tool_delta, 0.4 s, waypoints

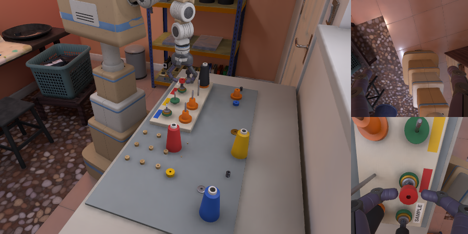R 29 542 975, 1 100 0, -97 0 25, 34, tips 0 -26 130, 0 25 130. L -222 423 1783, 0 100 0, 82 0 -57, 126, tips 0 75 146, 0 -74 147. Base. Camera 1480, 0 60 80, 100 0 0

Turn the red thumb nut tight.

R502500499499500400501t500499500 L500500500 B500500500
